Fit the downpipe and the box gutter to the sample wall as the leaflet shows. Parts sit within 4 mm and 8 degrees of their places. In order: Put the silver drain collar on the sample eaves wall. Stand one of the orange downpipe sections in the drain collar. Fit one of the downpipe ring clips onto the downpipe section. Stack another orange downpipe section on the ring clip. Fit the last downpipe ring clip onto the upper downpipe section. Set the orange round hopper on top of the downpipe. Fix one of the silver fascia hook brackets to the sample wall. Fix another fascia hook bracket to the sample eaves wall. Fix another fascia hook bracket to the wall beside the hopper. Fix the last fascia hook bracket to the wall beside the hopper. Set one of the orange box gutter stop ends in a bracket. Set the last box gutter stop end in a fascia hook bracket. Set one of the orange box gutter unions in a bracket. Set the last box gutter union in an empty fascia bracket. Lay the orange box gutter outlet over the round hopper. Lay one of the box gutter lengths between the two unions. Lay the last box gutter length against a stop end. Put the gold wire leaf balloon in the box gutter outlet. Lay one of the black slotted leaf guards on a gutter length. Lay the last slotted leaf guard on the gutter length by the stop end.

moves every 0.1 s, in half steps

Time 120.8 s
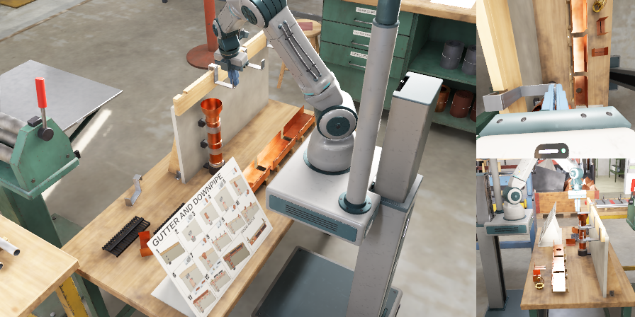C540 R492713614507599515585502447004e515610534

R499508498495500504500
R499508498495500504500
R499508498
R500508500497500503500
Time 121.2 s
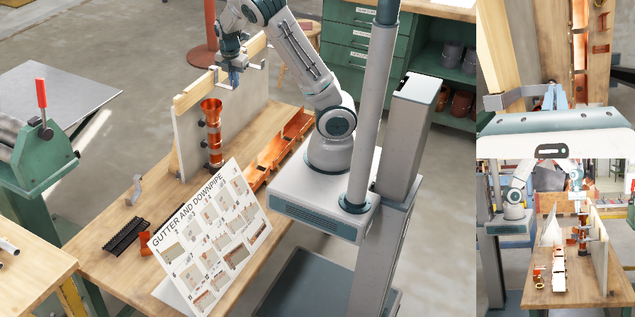C540 R492714614506599512585502447004e515611536

R499506498
R501506502
hold
R501504504504500499500
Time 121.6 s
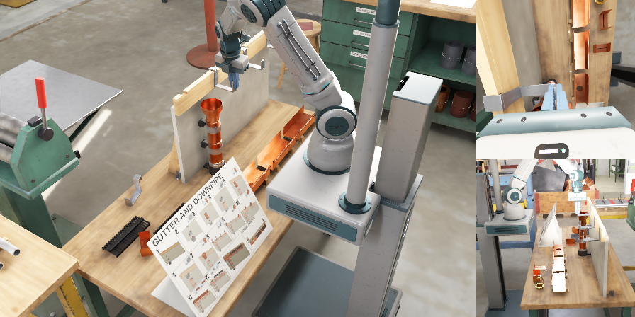C540 R492716614505599511585502447004e514611538

R503504503507500495500
R504506505511500494500
R504508505512502493500
R504508505512500493500
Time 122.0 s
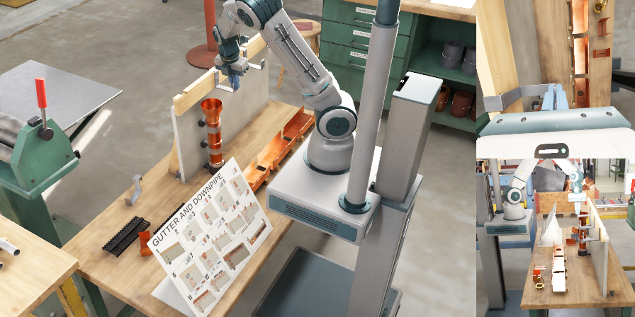C540 R493717615509598518585502447004e512612535

R503508503512500493500
R501506504509500495500
R501502502
hold
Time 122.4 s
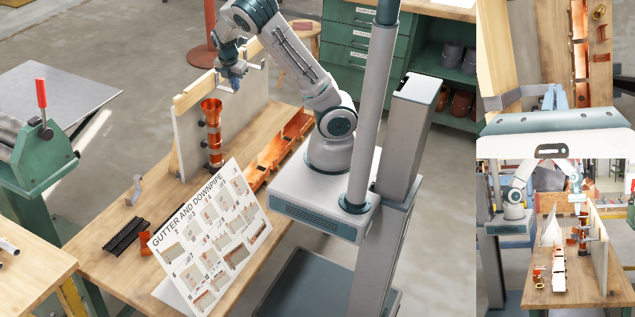C540 R493718615512596523585502447004e510614532

hold
R500502500499500498513
hold
hold
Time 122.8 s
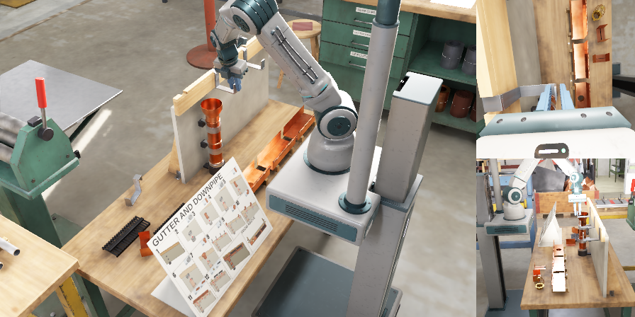C540 R493718615513596523585501447017e509614532

hold
R499488496501500502500
R497472492
R493452488
